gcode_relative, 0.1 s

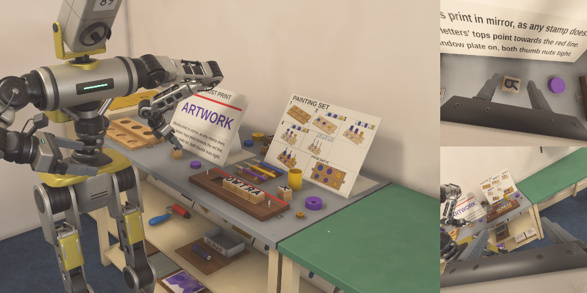R 388 -172 1141, 10 92 -38, 97 -18 -18, 110. L -142 445 864, 10 58 -81, 99 -16 0, 60. Base. Camera 1381 -580 1579, -71 59 -37, 64 77 0

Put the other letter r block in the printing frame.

T2 G91 G1 X0.1 Y0.0 Z-2.6
